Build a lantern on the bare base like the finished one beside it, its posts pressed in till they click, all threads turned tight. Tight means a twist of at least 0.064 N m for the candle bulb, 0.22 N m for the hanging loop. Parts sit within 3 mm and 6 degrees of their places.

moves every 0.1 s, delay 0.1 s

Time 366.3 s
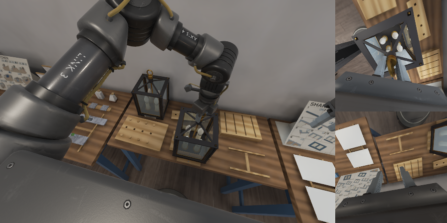C552 R640601311500600500403500524047e646518252 L536620334500600499588500547027e481519332 E514552

L500500502501560500500e504493494
L500500502501560500500e501501500
L500500502500560500500
L501500502500560500500e501499499
L501500502501560500500e499503502
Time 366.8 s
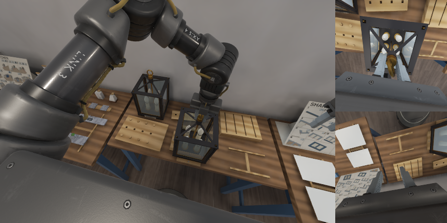C552 R640601311500600500403500524047e646518252 L536620334499600499583500444027e483516330 E514552

L502500502500559499500
L502500502500559499500e500500500
L502500502500559499500e500500500
L502500501500561499500e499501501
L502500501500560499500e498502502
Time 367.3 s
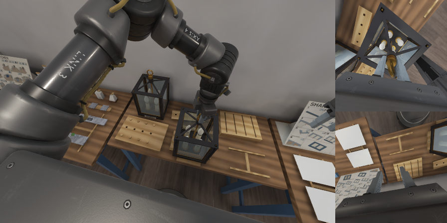C552 R640601311500600500403500524047e646518252 L536620334499600500489500401027e483516330 E514552

L502500501500559499500e499501501
L502500500500557499500e499501501
L502500500500542499500
L502500500500523499500
L501500500500510500500
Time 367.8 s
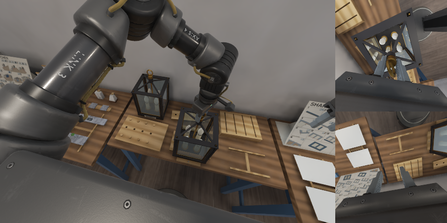C552 R640601311500600500403500524047e646518252 L536620334500600500421500439027e482516330 E514552

hold
hold
hold
hold
L501500501500504500500
L501500501500507500500
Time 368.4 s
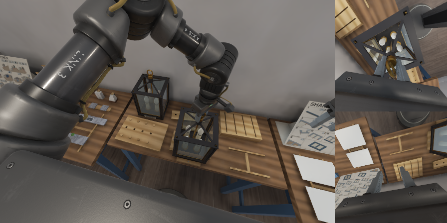C552 R640601311500600500403500524047e646518252 L536620334500600500419500442027e483516330 E514552

L501500501500506500500
hold
hold
L501500501501502500526
hold
hold
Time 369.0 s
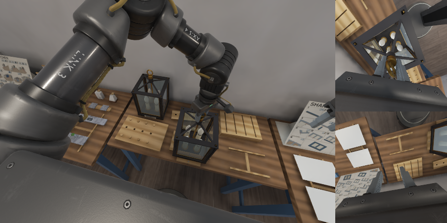C552 R640601311500600500403500524047e646518252 L536620334500600500416500446037e483516329 E514552

L500500500500501500500
L499498500
L499490500
L499479500
L499466499
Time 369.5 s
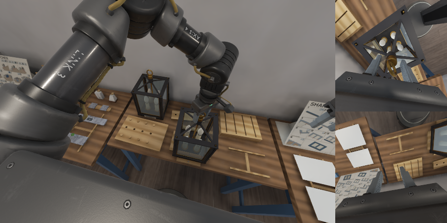C552 R640601311500600500403500524047e646518251 L536617334500600500415500447053e482513328 E514552

L497459497
L482461489
L465468480
L452480474
R498499500500500500500 L448491472
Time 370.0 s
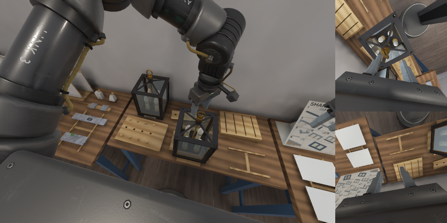C552 R639601311500600500403500524047e645518252 L526599329500600501415501447053e467498327 E514552

L450497473
L456499475
L465500479
L472499483
R500500500 L480499487
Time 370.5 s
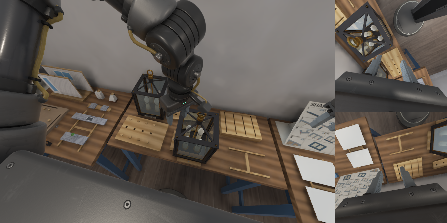C552 R640601311500600500403500524047e646518251 L504597316500600501415501447053e451494328 E514552

L486500492
L492500496
L497500499
hold
hold
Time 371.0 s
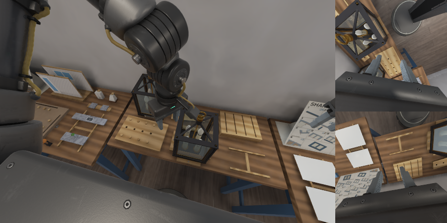C552 R640601311500600500403500524047e646518252 L499597314500600501415500447053e449493328 E514552

hold
hold
hold
hold
hold
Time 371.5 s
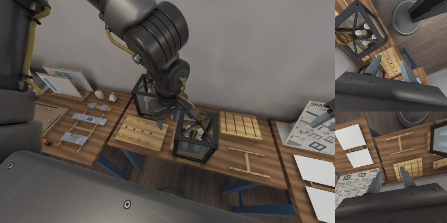C552 R640601311500600500403500524047e646518252 L499597314500600500415500447053e449493328 E514552

hold
hold
hold
hold
hold
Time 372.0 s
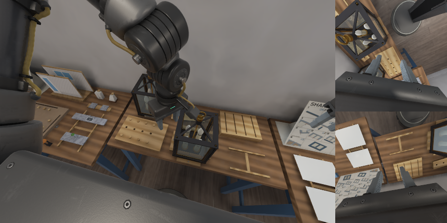C552 R639601311500600500403500524047e646518252 L499597314500600500415500447053e449493328 E514552

hold
hold
hold
hold
hold
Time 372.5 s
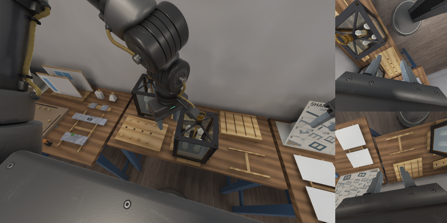C552 R639601311500600500403500524047e646518252 L499597314500600500415500447053e449493328 E514552

done
